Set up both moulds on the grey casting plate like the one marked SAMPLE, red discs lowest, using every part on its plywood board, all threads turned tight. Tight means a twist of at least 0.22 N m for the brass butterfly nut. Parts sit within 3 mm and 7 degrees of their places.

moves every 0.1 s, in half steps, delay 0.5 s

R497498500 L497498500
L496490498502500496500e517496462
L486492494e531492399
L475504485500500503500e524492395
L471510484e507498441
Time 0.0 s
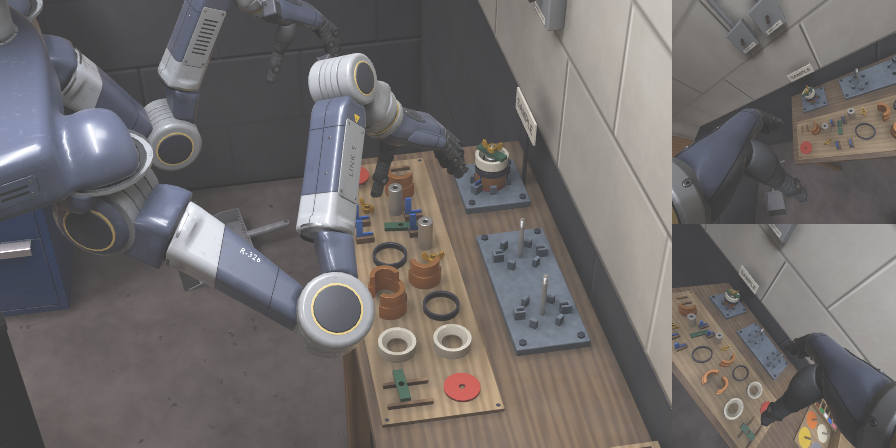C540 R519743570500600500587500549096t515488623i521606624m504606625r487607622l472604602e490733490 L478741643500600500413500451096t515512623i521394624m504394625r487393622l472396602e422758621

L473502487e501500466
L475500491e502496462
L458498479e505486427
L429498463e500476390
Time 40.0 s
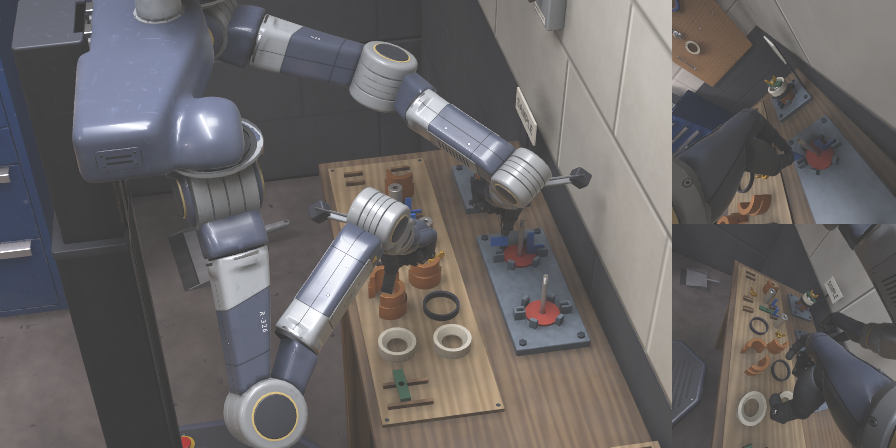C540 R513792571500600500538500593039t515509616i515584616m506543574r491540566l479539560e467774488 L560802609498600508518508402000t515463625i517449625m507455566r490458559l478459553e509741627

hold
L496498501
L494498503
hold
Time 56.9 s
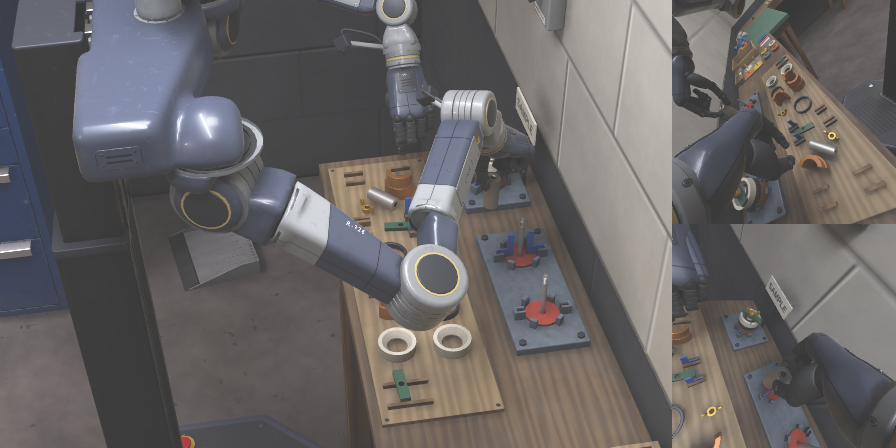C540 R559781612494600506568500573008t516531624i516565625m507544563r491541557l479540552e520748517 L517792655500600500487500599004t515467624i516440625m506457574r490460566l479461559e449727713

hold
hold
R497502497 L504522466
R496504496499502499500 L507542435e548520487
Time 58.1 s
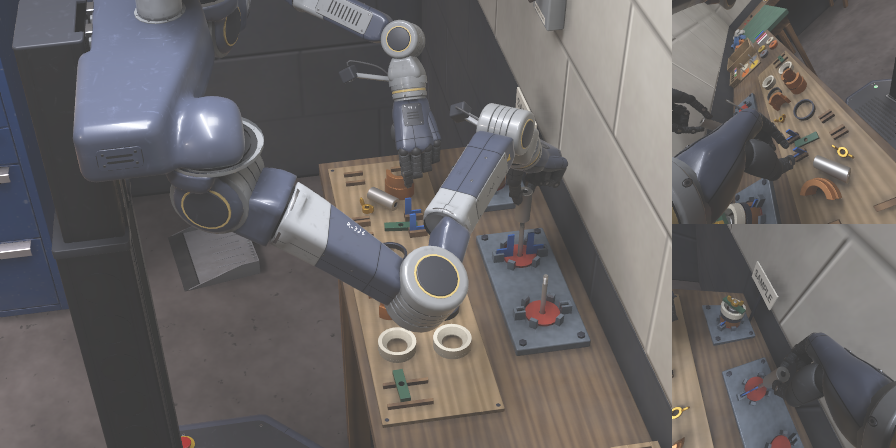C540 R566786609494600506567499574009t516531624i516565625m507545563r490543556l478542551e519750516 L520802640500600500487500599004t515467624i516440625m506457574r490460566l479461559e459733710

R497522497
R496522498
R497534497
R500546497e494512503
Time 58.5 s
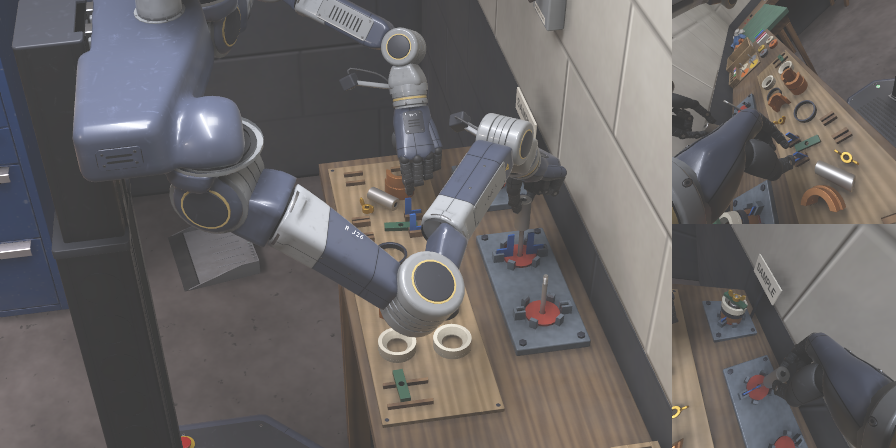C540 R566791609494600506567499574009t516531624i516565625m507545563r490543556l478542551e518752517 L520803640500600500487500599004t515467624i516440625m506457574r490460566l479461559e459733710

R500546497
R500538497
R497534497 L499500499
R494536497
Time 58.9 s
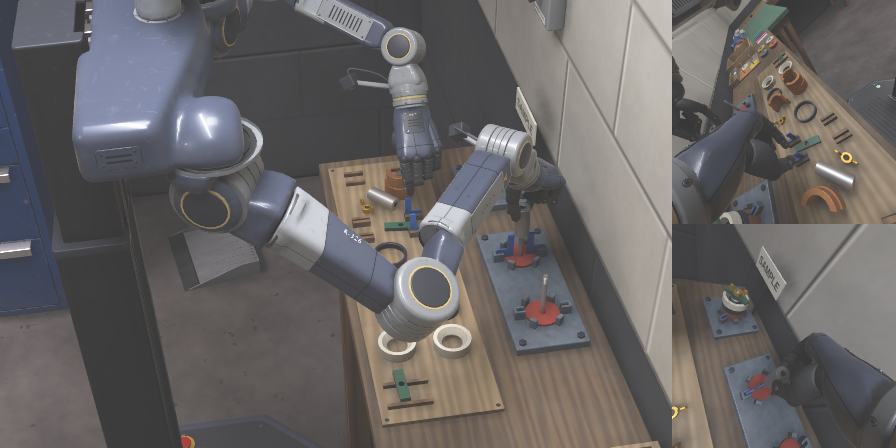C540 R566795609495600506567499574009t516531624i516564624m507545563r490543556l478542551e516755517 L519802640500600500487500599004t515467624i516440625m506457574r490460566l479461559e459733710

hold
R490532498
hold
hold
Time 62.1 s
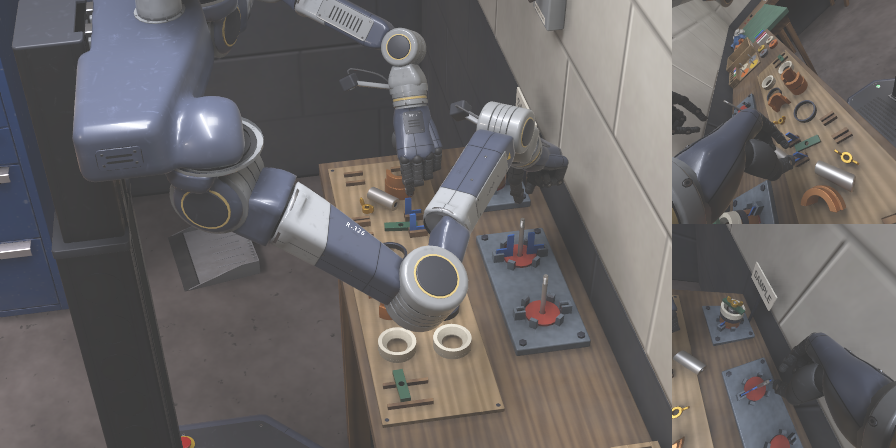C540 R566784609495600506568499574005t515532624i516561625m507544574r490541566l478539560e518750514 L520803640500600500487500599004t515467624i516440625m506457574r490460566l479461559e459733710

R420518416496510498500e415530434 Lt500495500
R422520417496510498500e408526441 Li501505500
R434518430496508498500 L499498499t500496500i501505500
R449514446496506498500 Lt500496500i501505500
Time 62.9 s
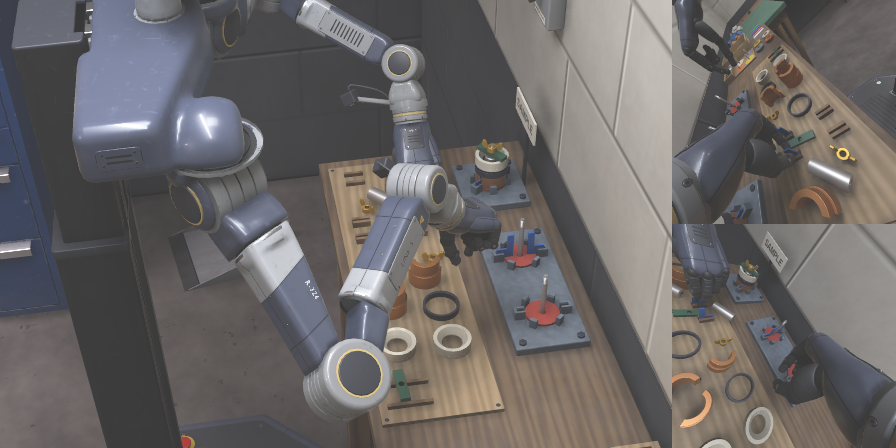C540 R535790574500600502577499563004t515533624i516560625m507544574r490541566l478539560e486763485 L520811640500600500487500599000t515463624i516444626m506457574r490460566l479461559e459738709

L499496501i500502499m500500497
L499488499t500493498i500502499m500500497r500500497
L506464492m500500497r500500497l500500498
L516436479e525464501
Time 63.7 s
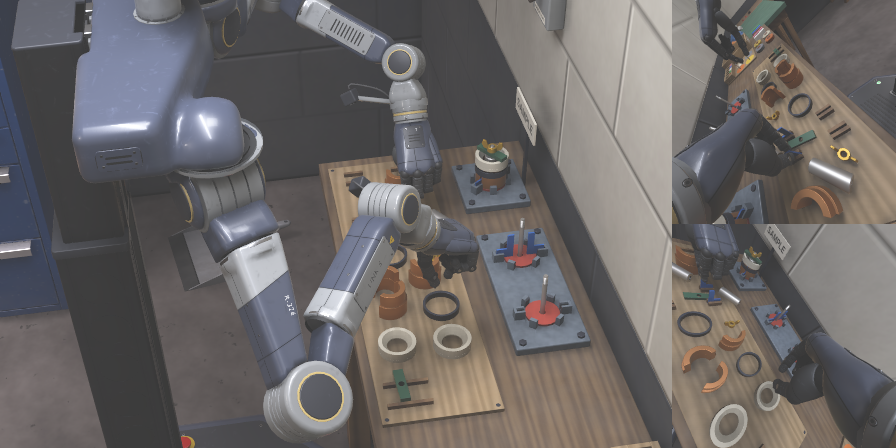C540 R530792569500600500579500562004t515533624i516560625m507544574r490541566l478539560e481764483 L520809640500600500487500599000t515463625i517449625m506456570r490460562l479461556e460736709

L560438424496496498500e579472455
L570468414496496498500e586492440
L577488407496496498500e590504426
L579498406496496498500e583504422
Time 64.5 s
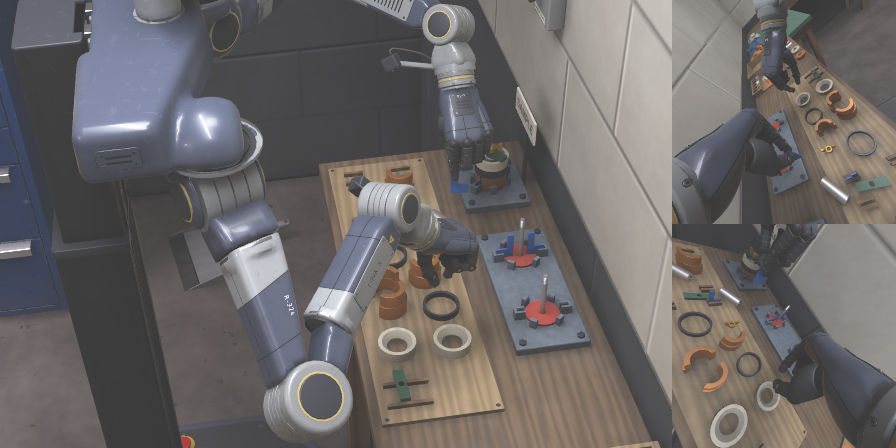C540 R530792569500600500579500562004t515533624i516560625m507544574r490541566l478539560e481763483 L543779614500600497483503598000t515463625i517449625m506456567r490459560l479460554e490722694

L573520417497496497500
L561540431497496497500
L535568461
L510586490500498497500
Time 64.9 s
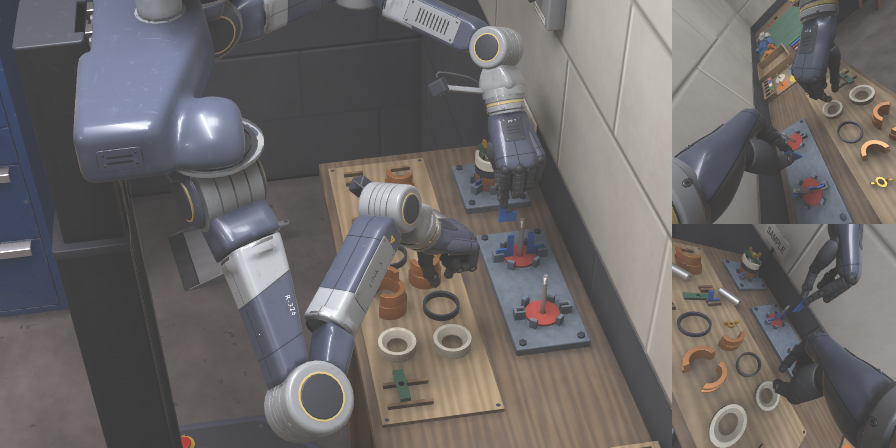C540 R530792569500600500579500562004t515533624i516560625m507544574r490541566l478539560e481763483 L560779593500600495479505598000t515463625i517449625m506456567r490459560l479460554e505723674

L500586506e493544481
L497570508e493534484
L497540503t502493498i500501499m500499499r499499499
hold
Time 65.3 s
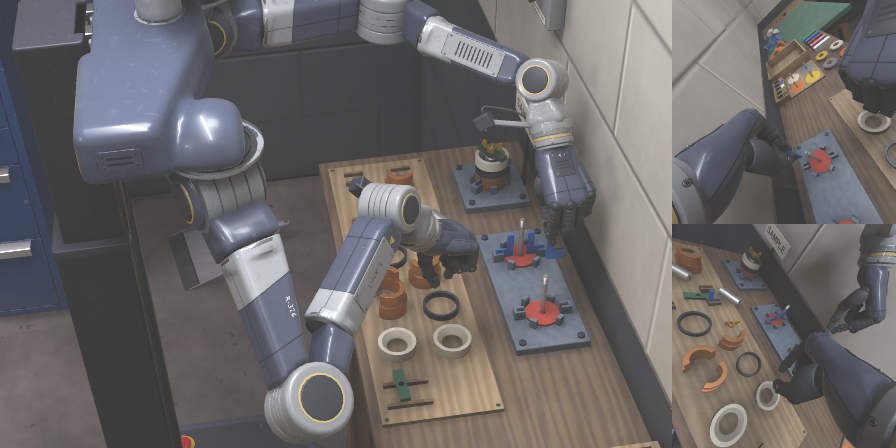C540 R530792569500600500579500562004t515533624i516560625m507544574r490541566l478539560e481764483 L575785576500600493477507597000t515463625i517449625m506456567r490459560l479460554e512729653

hold
hold
L498498504
hold
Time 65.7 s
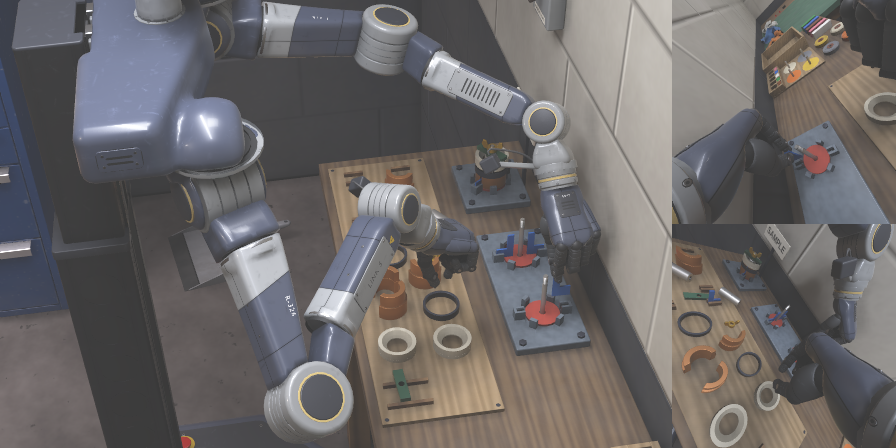C540 R530792569500600500579500562004t515533624i516560625m507544574r490541566l478539560e481763483 L575801576501600493477507597000t515463625i517449625m506456567r490459560l479460554e510737649

hold
R497500503
hold
hold
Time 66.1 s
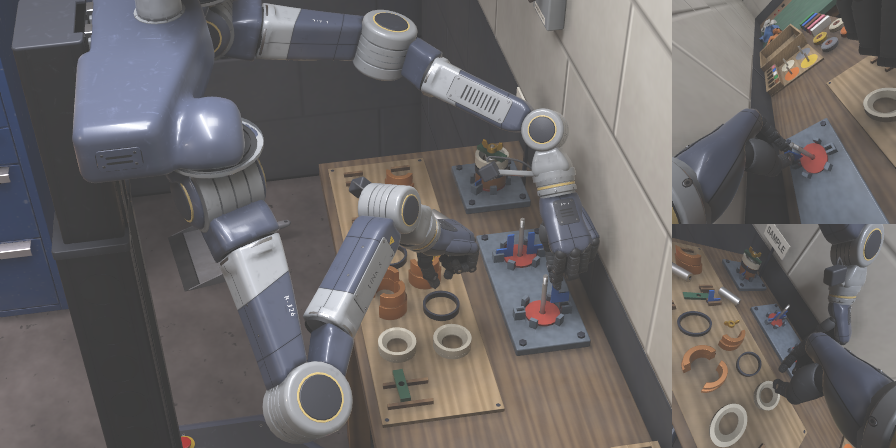C540 R530792569500600500579500562004t515533624i516560625m507544574r490541566l478539560e481763483 L575802575501600493477507597000t515463625i517449625m506455566r490458559l479460554e510737649

hold
L496502498504498499500
L493506496509496497500
L493508496507498499500
L496510498
L497510503
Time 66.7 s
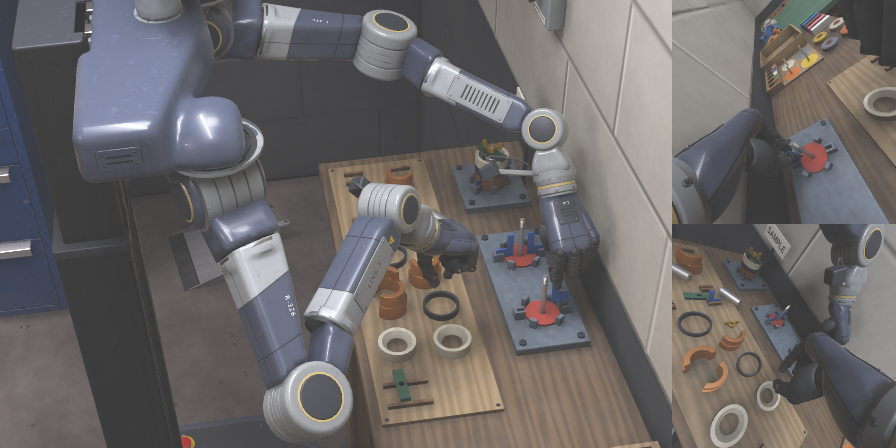C540 R530792569500600500579500562004t515533624i516560625m507544574r490541566l478539560e481764483 L576802576501600493477507597000t515463625i517449625m506455566r490458559l479460554e510737649

L497510503
R497498503 L499508501
L499508501
L500506503
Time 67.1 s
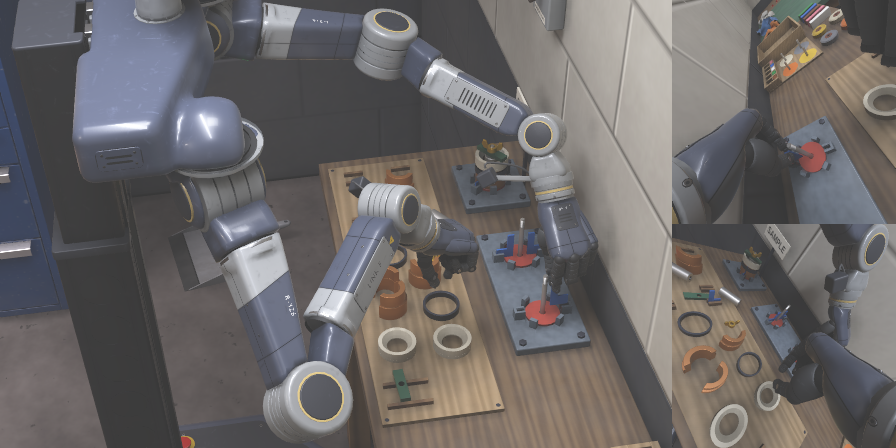C540 R530792569500600500579500562004t515533624i516560625m507544574r490541566l478539560e481764483 L575804575502600497475503597000t515463625i517449625m506455566r490458559l479460554e511737648

L500504503
L499502501
hold
L496498501501500499500
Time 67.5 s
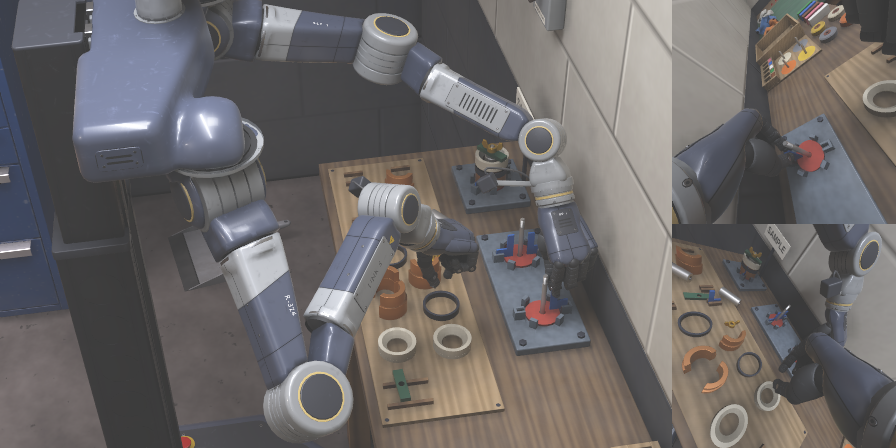C540 R530792569500600500579500562004t515533624i516560625m507544574r490541566l478539560e481764483 L575806575502600497475503597000t515463625i517449625m506455566r490458559l479460554e510738647

hold
hold
hold
hold
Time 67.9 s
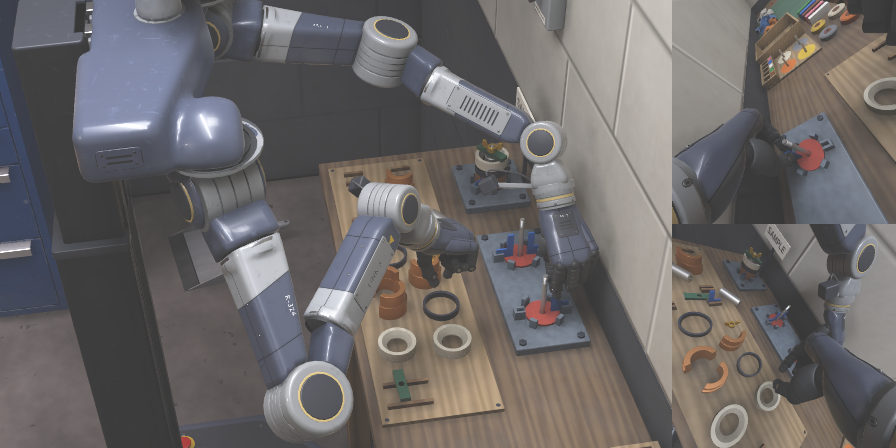C540 R530792569500600500579500562004t515533624i516560625m507544574r490541566l478539560e481764483 L576807575502600497475503597000t515463625i517449625m506455566r490458559l479460554e510738646

hold
L497498503
hold
hold
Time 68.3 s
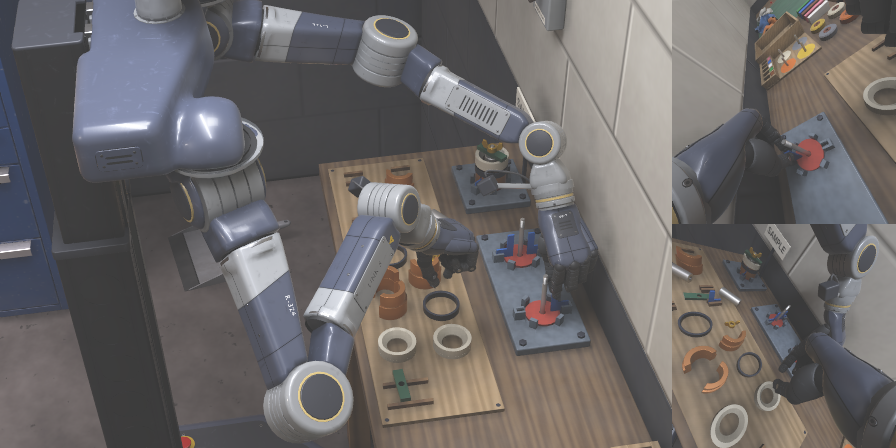C540 R530792569500600500579500562004t515533624i516560625m507544574r490541566l478539560e481764483 L576807575503600498475503597000t515463625i517449625m506455566r490458559l479460554e510738647

hold
Lt501496499i500501500
Lt500499500i500499500
Lt500502500i500499500
Lt500503500i500498501
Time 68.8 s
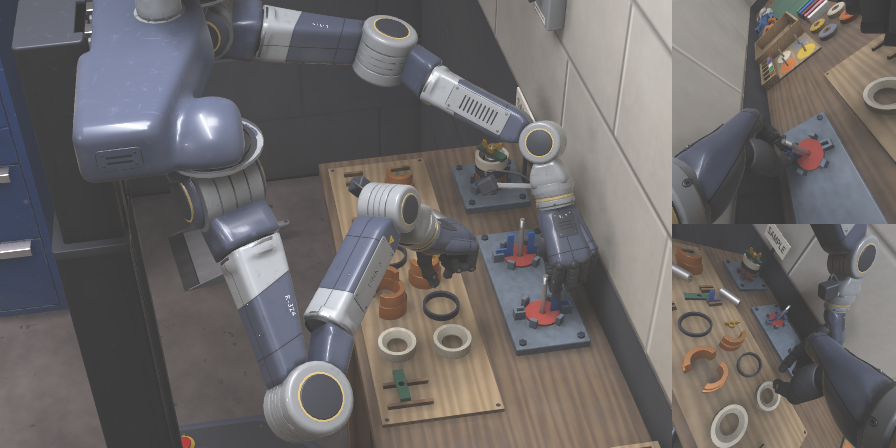C540 R530792569500600500579500562004t515533624i516560625m507544574r490541566l478539560e481764483 L576807575503600498475503597000t515463625i517449625m506455566r490458559l479460554e510738647

Lt500504499i499495501
Lt500507500i498487501m500500502r500500502l500500501
Lt500505500i498490500m500501505l500500502
Lt500501500i499494499
Lt500497500m500501504r500500502l500500502
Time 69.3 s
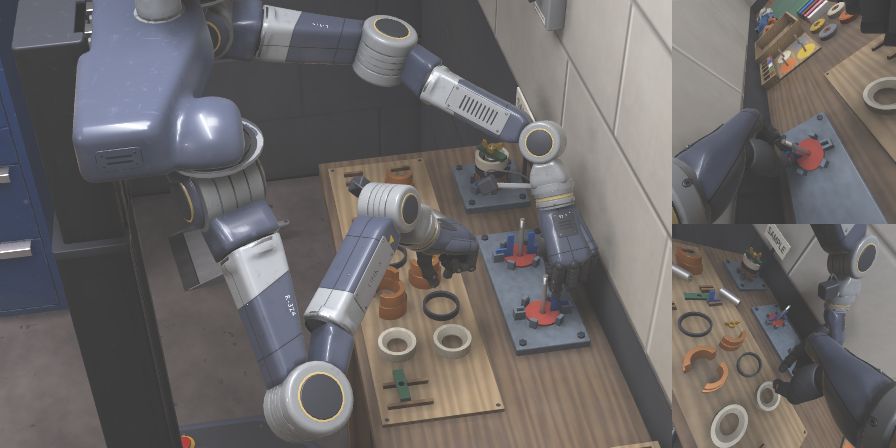C540 R530792569500600500579500562004t515533624i516560625m507544574r490541566l478539560e481764483 L576807575503600498475503597000t515466625i517449625m506455566r490458559l479460554e510738647

Li500501500m500500502r500500502
Lm500500502r500500502l500500502
Lm500500502r500500502
Lr500500502
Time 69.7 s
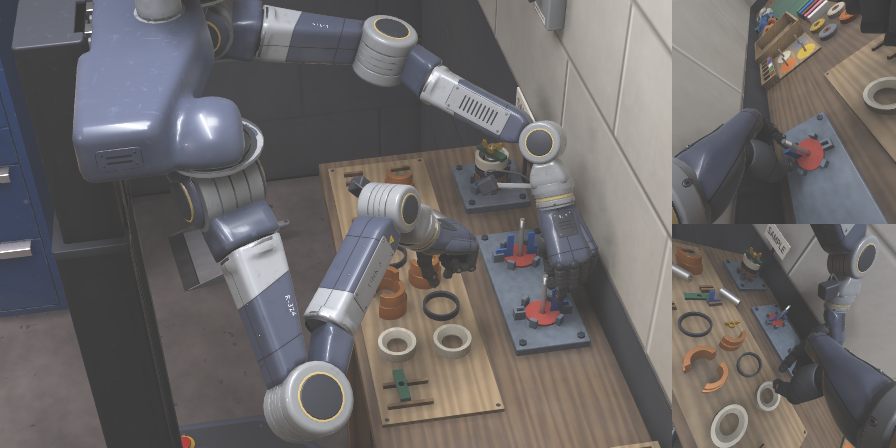C540 R530792569500600500579500562004t515533624i516560625m507544574r490541566l478539560e481764483 L576807575503600498475503597008t515471625i515438626m507456570r490458561l478460556e510738647

Ll501500501
Lr500501501
Lr500501501l501501501
L497494503
L497476503
L497450503
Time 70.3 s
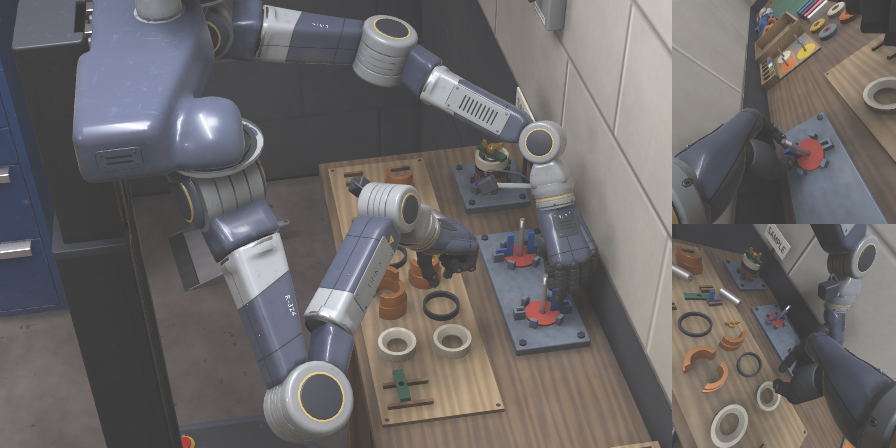C540 R530792569500600500579500562004t515533624i516560625m507544574r490541566l478539560e481764483 L576807575503600498475503597005t515468625i515439626m507457574r490459565l478460559e510738647

L497426508e506458524
L494410520e503446538
L489424549e496460556
L485460583e482486575
L483488607e472500584
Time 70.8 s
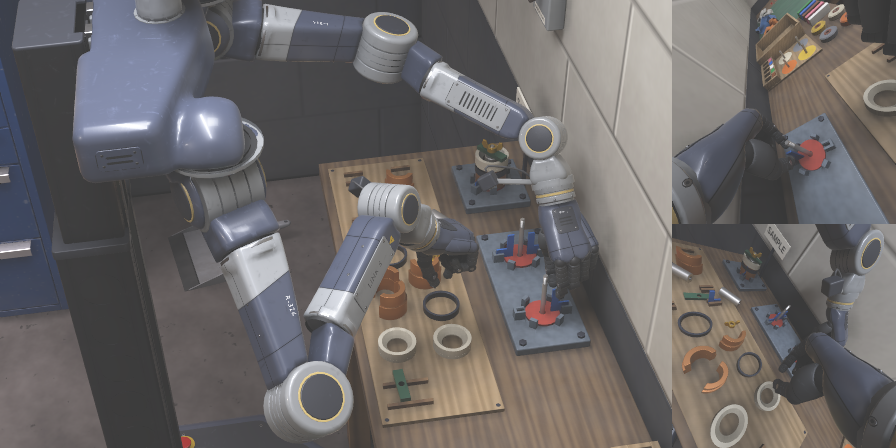C540 R530792569500600500579500562004t515533624i516560625m507544574r490541566l478539560e481764483 L576802576503600498475503597005t515468625i515439626m507457574r490459566l479461559e511736649

L483498613e467502581
L483514601e469510566
L485538580e473524545
L489554552
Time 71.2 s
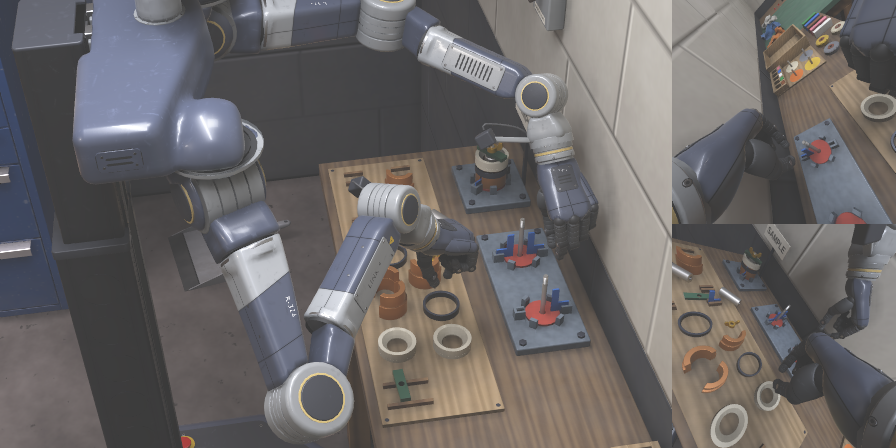C540 R530792569500600500579500562004t515533624i516560625m507544574r490541566l478539560e481764483 L574788586503600498475503597005t515468625i515439626m507457574r490459566l479461559e510727662

L494558522
L497546506
hold
L497502500
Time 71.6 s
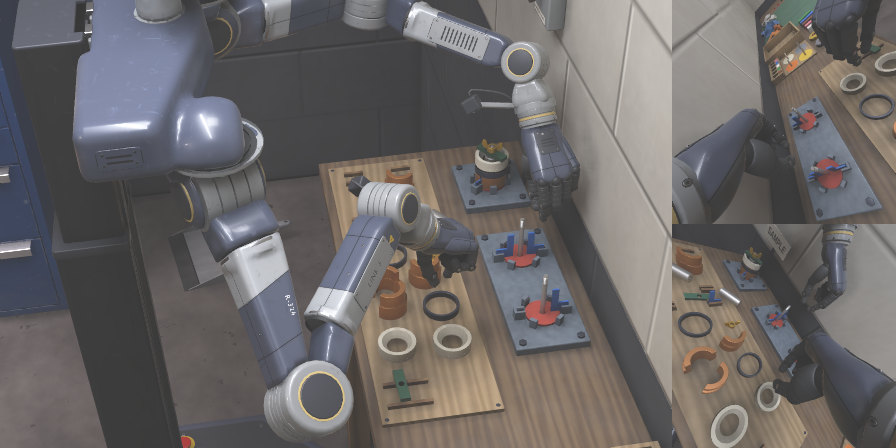C540 R530792570500600500579500562004t515533624i516560625m507544574r490541566l478539560e481764483 L571791607503600498475503597005t515468625i515439626m507457574r490459566l479461559e503730677

L497498500
hold
L499506499
L499520499
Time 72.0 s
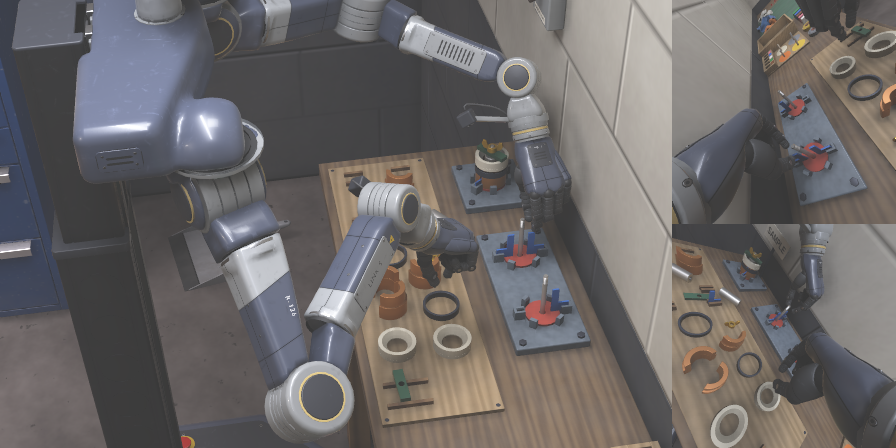C540 R530792569500600500579500562004t515533624i516560625m507544574r490541566l478539560e481764483 L570801610502600498475503597005t515468625i515439626m507457574r490459566l479461559e501736677

L499526499
L499522499
L499516499
L497512500
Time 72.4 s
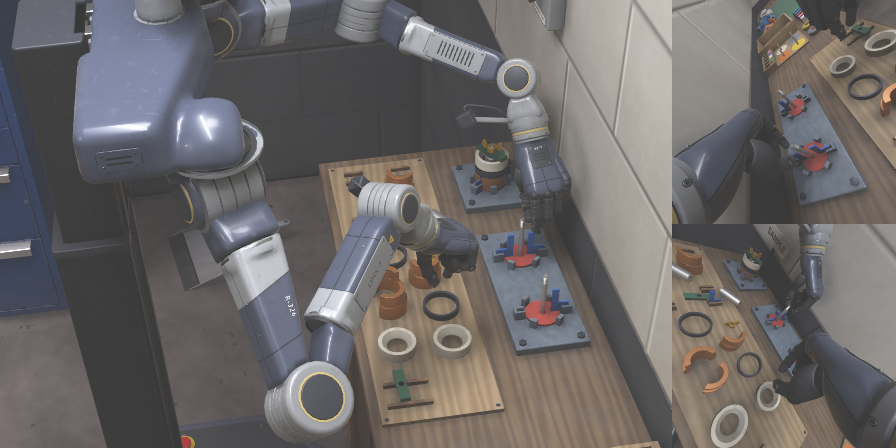C540 R530792569500600500579500562004t515533624i516560625m507544574r490541566l478539560e481764483 L570801610503600498475503597005t515468625i515439626m507457574r490459566l479461559e501736677

L499506501e502498496
L499502501
hold
hold
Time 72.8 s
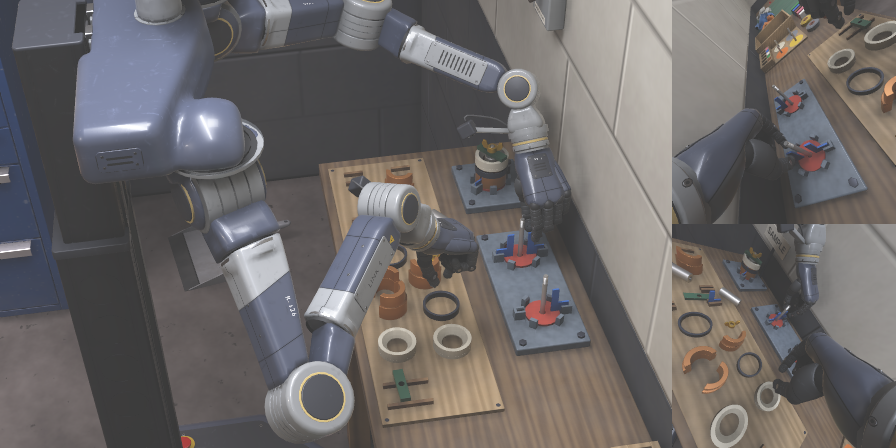C540 R530792569500600500579500562004t515533624i516560625m507544574r490541566l478539560e481764483 L570806610502600498475503597005t515468625i515439626m507457574r490459566l479461559e501739675

Lt500494500i501506500
hold
Lt500494500i501507500
Lt500494499i501506499
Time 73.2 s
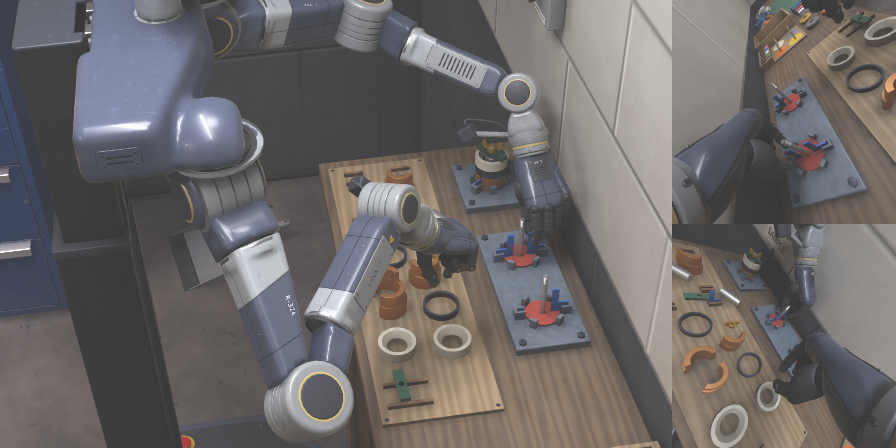C540 R530792569500600500579500562004t515533624i516560625m507544574r490541566l478539560e481764483 L571808610503600498475503597005t515468625i515439626m507457574r490459566l479461559e501739675

Lt500497499i500504499
L499496501t501494498i501507498m500500499r500500499l500500499
Lt501493498i501507498m500500497r500500497l500500497
L500498500
L500500500m500500497r500500497
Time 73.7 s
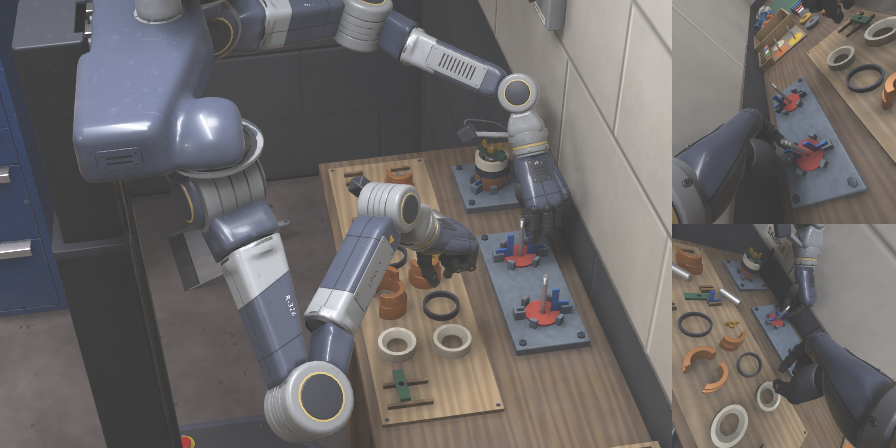C540 R530792569500600500579500562004t515533624i516560625m507544574r490541566l478539560e481764483 L570808610503600498475503597000t515462625i516445626m507457574r490459566l479461559e501739675

Lm500500497r500500497l501499498
L499500501m500500497l501499498
hold
Lt500497499i500503499
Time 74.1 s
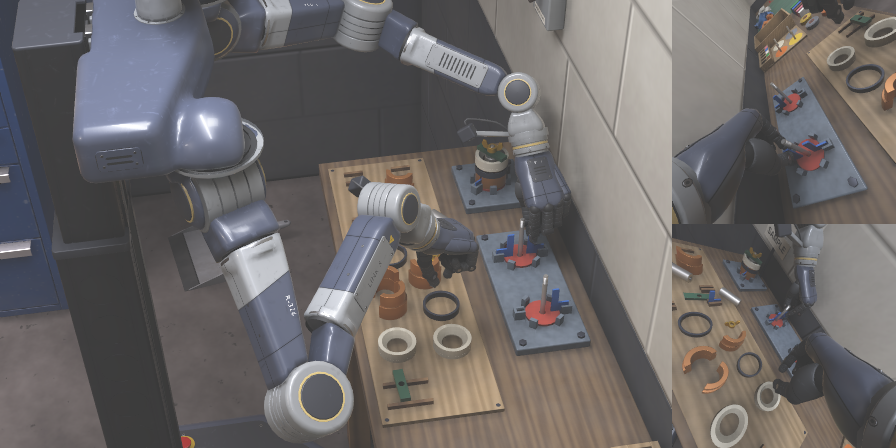C540 R530792569500600500579500562004t515533624i516560625m507544574r490541566l478539560e481764483 L571807610503600498475503597000t515461625i516447626m507456572r490459564l479461557e501739675

Lt500501500i500501500m500500502r500500501l500501501
Lt500502500i500499500m500500502
Lt500503500i500497500
Lt500503500i499496500
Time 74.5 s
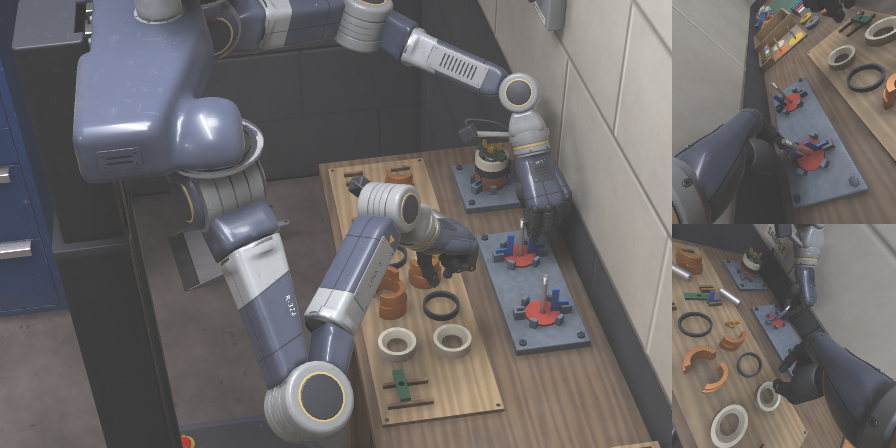C540 R530792569500600500579500562004t515533624i516560625m507544574r490541566l478539560e481764483 L571808610503600498475503597000t515461625i516447626m507456568r490460561l479460555e501739674

Lt500506500i499492500m500500501r500500501l500500501
L497498500t500503500i499494500m500500503r500500502l500500502
Lm500500502
Li500499500m500500502r500500502l500500502
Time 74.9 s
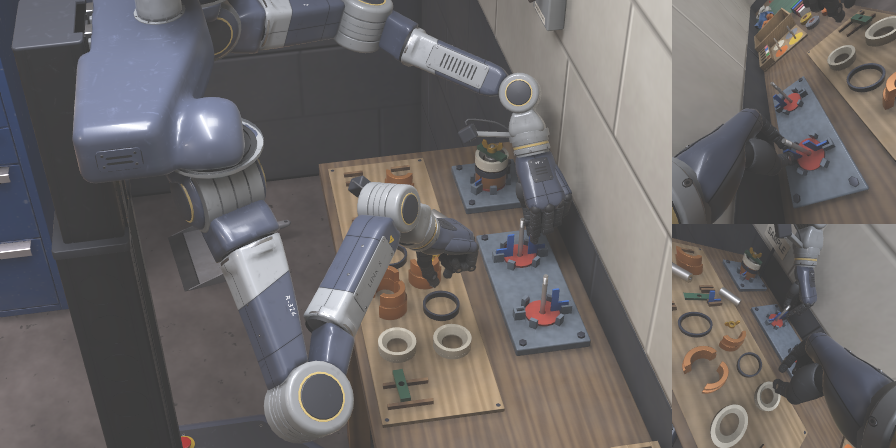C540 R530792569500600500579500562004t515533624i516560625m507544574r490541566l478539560e481764483 L571808610503600498475503597000t515463625i516446626m507456570r490460561l479461555e501739674

Lm500500502r500500502
Lr500500502l501500502
Lr500500502
hold
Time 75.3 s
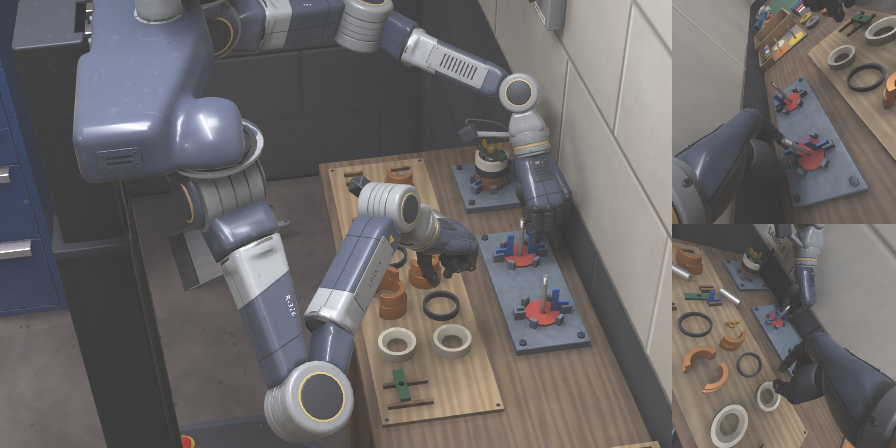C540 R530792569500600500579500562004t515533624i516560625m507544574r490541566l478539560e481764483 L571808610503600498475503597004t515467625i515439626m507456572r490460563l478461557e501739674

hold
L497496500
L497488500
L499458501
R497500506500498500500 L496428507
R493506539500480500500 L476428536e480462546
R487512579500460500500 L456446570e459470570
R483516607500448500500 L444472598501500501500e446482576
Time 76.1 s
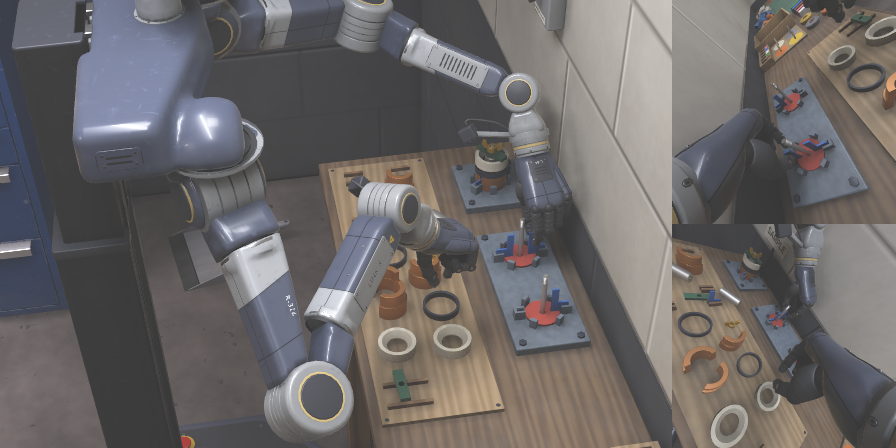C540 R530792569500600500579500562004t515533624i516560625m507544574r490541566l478539560e481764483 L571807610503600498475503597004t515467625i515439626m507456574r490460566l479461560e501739675

R481518623500440500500 L439492607e433494575
R481520625500436500500 L436500610500500503500e425504569
R481520625501436499500 L435500609501500504500e422504560
R480522624501436499500 L435500606e422502552
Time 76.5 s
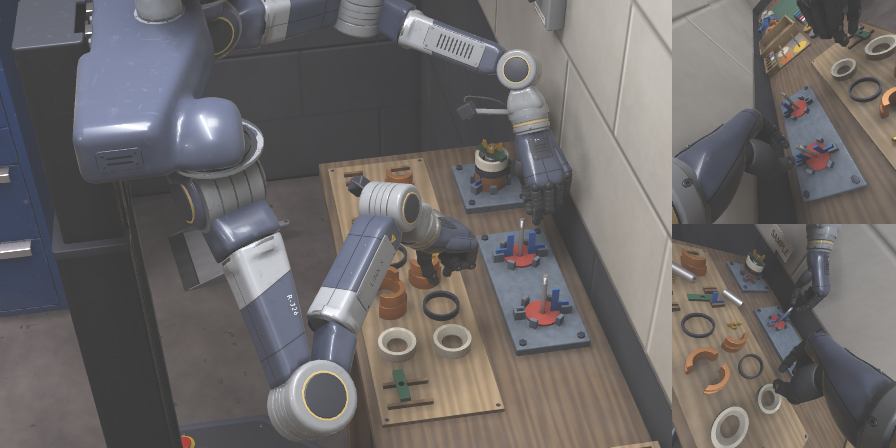C540 R529793575500600500572500570004t515533624i516560625m507544574r490541566l478539560e488763487 L568794615503600498475503597004t515467625i515439626m507456574r490460566l479461560e497731685

R480520621503438500500 L438500603e425498543
R483518604503448500500 L447498589
R488514580503460500500 L459498567503502503500
R493508542503478500500 L476500533
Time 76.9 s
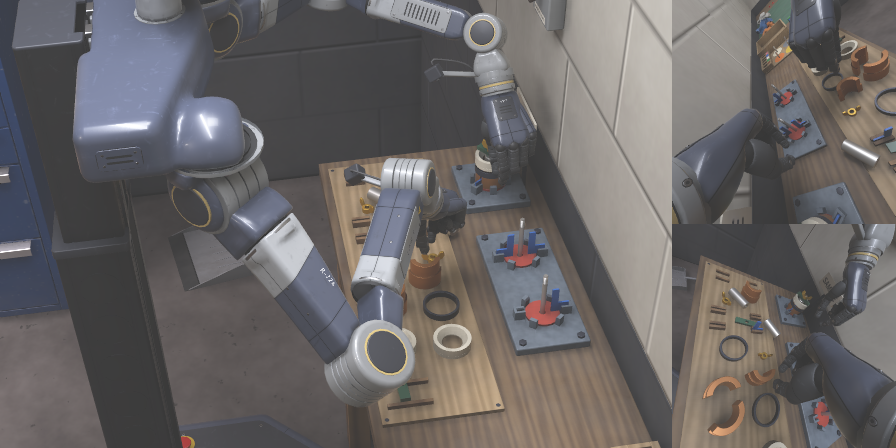C540 R525797601499600499534501594004t515533624i516560625m507544574r490541566l478539560e508759503 L555792638502600499475502597004t515467625i515439626m507456574r490460566l479461560e480731701

R498502510 L493500510501500501500
hold
R499498496501500499500
hold
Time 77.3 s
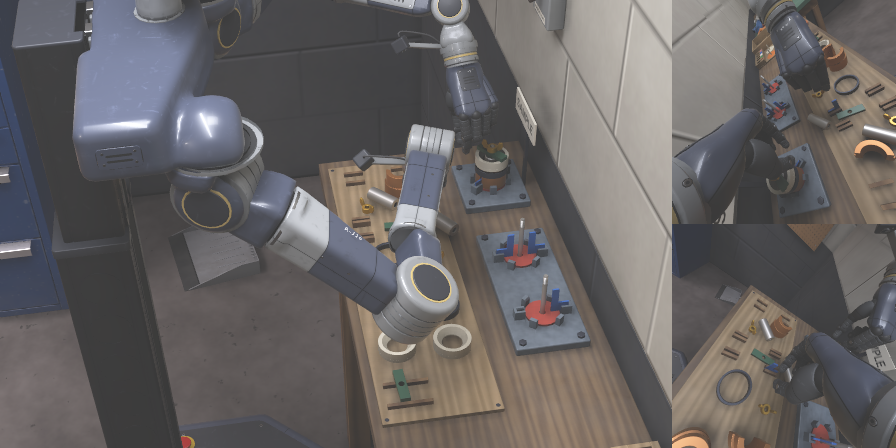C540 R522802626499600499492501600004t515533624i516560625m507544574r490541566l478539560e518755525 L542792659501600499475501597004t515467625i515439626m507456574r490460566l479461560e465731708

L499498499
R499500496
L500498494
hold
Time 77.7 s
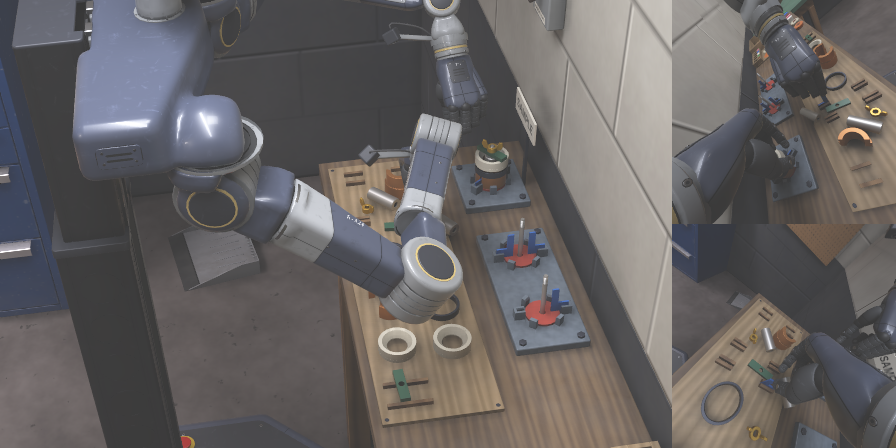C540 R521803629499600500486500599004t515533624i516560625m507544574r490541566l478539560e518755527 L541792662500600500475500597004t515467625i515439626m507456574r490460566l479461560e464731709

hold
hold
R500508497
R502520496
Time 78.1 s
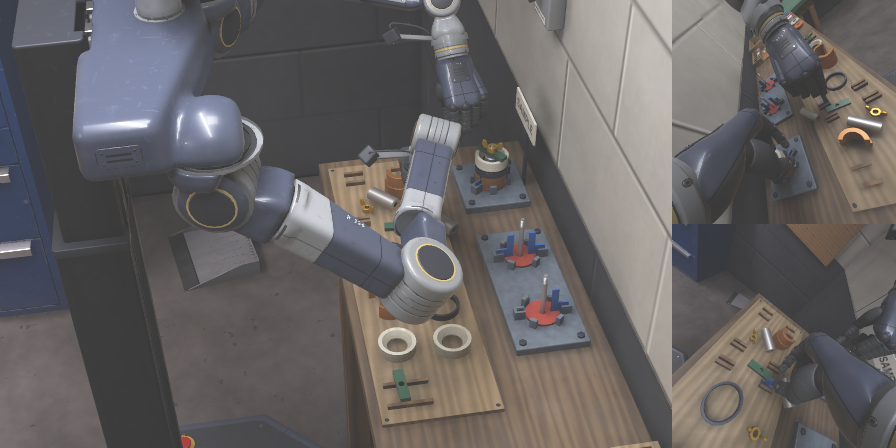C540 R521803629500600500486500599004t515533624i516560625m507544574r490541566l478539560e518755527 L541792662500600500475500597004t515467625i515439626m507456574r490460566l479461560e465731708

R500528497
R499528499
R497524497
R497518497t500504500i500496500
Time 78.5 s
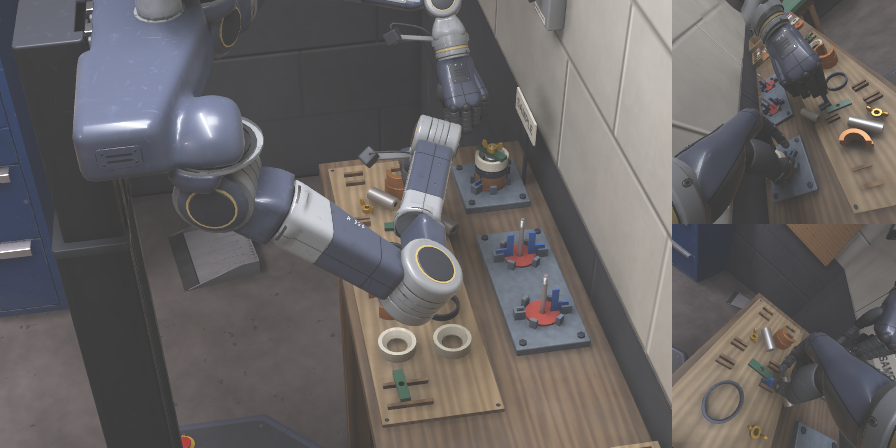C540 R521803629500600500486500599004t515533624i516560625m507544574r490541566l478539560e518756527 L541792662500600500475500597004t515467625i515439626m507456574r490460566l479461560e465731708

R499508499
Rt500504500i501495500
Rt500504500i501495500
Rt500504500i501495500
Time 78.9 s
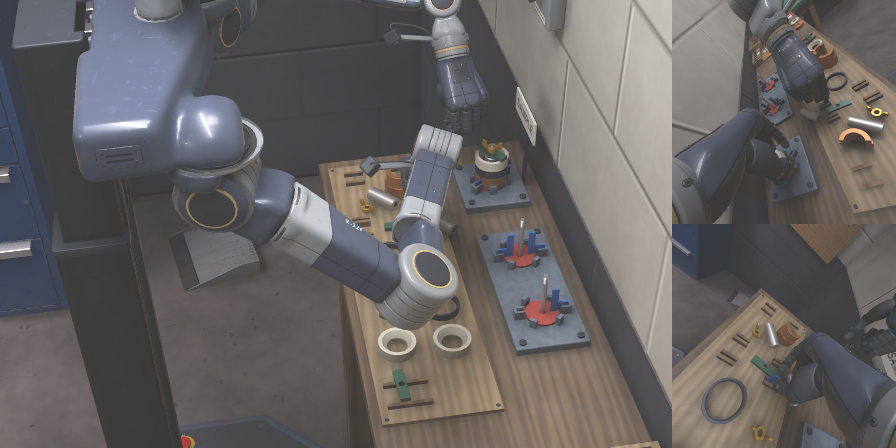C540 R522809629500600500486500599004t515533624i516560625m507544574r490541566l478539560e516758527 L541792662500600500475500597004t515467625i515439626m507456574r490460566l479461560e465731708

Rt500504500i501495500
Rt500502499i500497499
Rt500505498i500494498m500500498r500500498l501500498
Rm500500497r500500497
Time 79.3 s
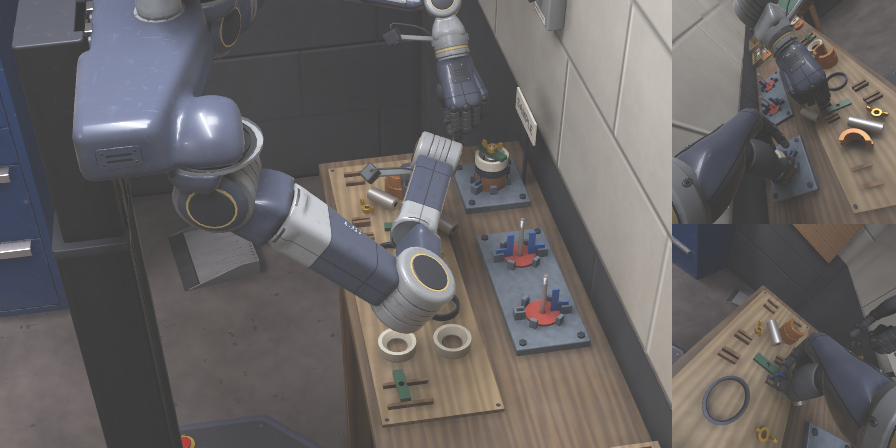C540 R522811629500600500486500599000t515537624i516556626m507544574r490541566l478539560e516759527 L541792662500600500475500597004t515467625i515439626m507456574r490460566l479461560e465731708

R499496499t501508498i501493498m500500497l501500497
R499488496t501507498m500500497r500500497
R505474490500512500500m500500497r500500497l500500498e507488490
R512464483500526500500m500500497l500501498e506486478
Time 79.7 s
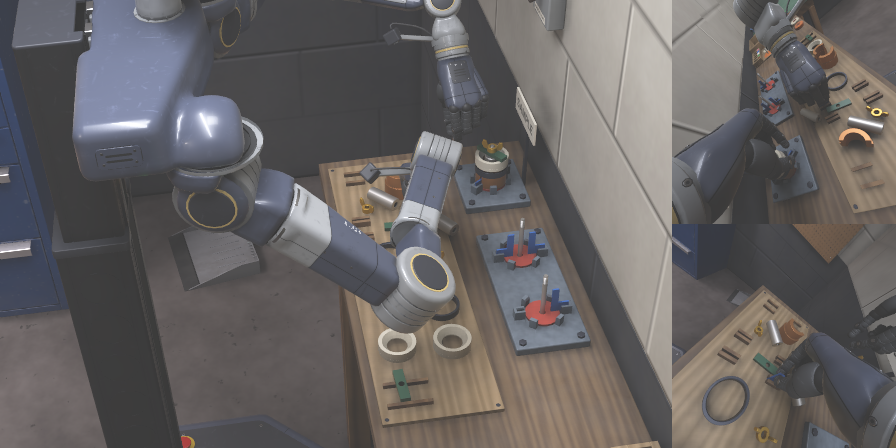C540 R522811629500600500486500599000t515538625i517553626m507544574r490541566l478539560e516759527 L541792662500600500475500597004t515467625i515439626m507456574r490460566l479461560e465731708

R521468469501546499500e495498466
R528476460501562499500m500500498r500501498l500501498e483512459
R529480456503570500500e475520465
R531480457501572501500
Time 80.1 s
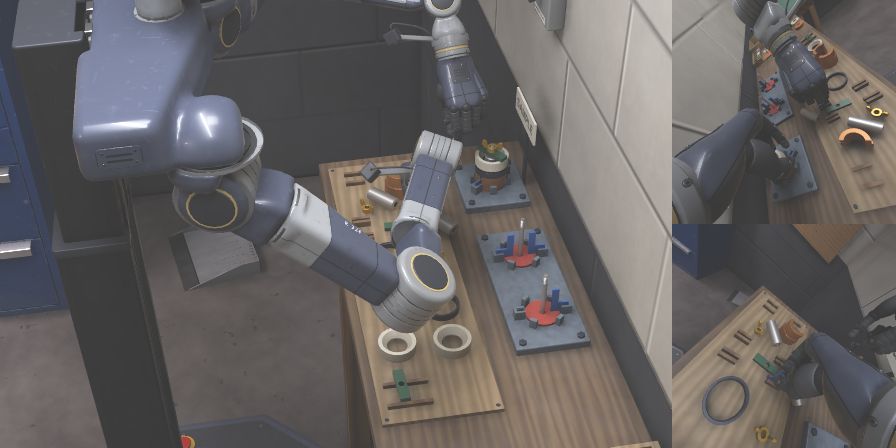C540 R522809628500600500487500599000t515539624i516553626m507544570r490540562l479539556e516758526 L541792662500600500475500597004t515467625i515439626m507456574r490460566l479461560e465731708

R531482457500572500500
R532486458500572497500
R532490458500572497500e483526508
R531492457501572499500e488520514
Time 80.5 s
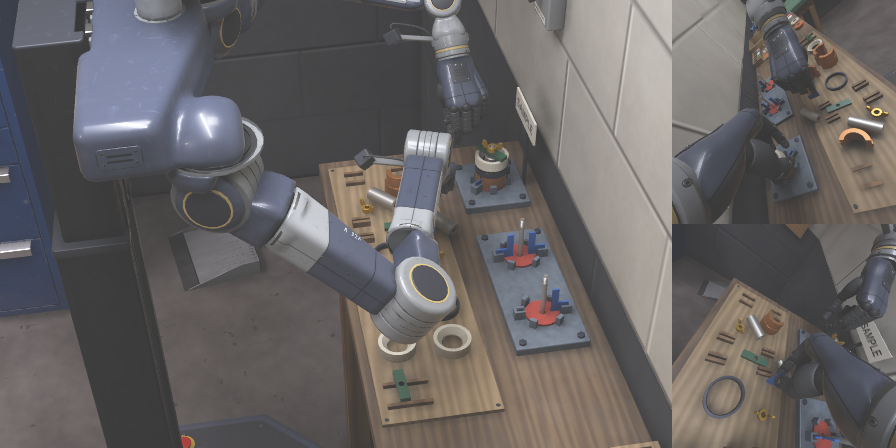C540 R527803622500600501525499597000t515539624i516553626m507544567r490541560l479540554e513760517 L541792662500600500475500597004t515467625i515439626m507456574r490460566l479461560e465731708

R531496457500572500500
R531498457499572499500
R531500457499570499500
R531500457499570499500e503504535
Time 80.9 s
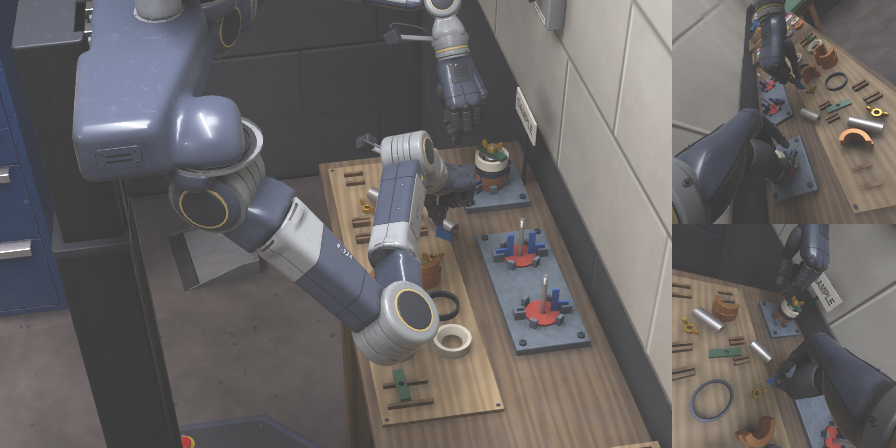C540 R535799613502600502571497570000t515539624i516553626m507544567r490541559l479540554e508766516 L541792662500600500475500597004t515467625i515439626m507456574r490460566l479461560e465731708

R531502457499572499500e509500538
R531500457499572499500e510498543
R529502458497572500500e510496543
R532502458497572500500e512492544
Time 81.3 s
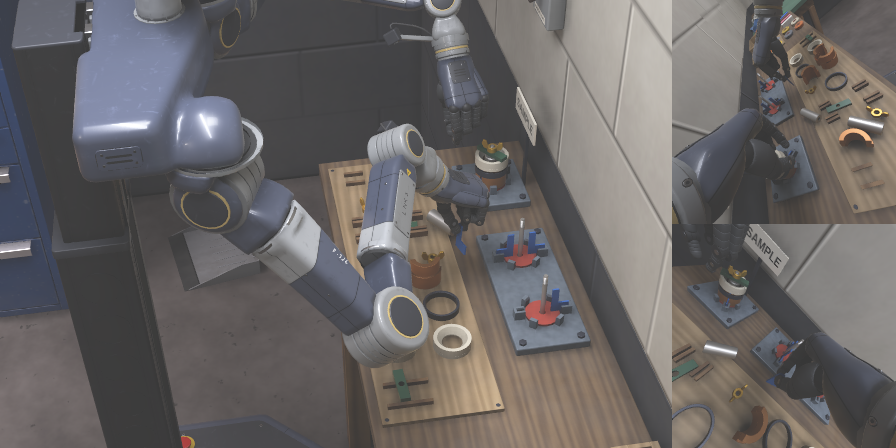C540 R542798604503600502597496524000t515539624i516553626m507544567r490541559l479540554e506770521 L541792662500600500475500597004t515467625i515439626m507456574r490460566l479461560e465731708

R532504458497570497500e510492543
R529504461499568499500e536460526
R525504465499560499500e568414505
R524504467499550499500e567406498
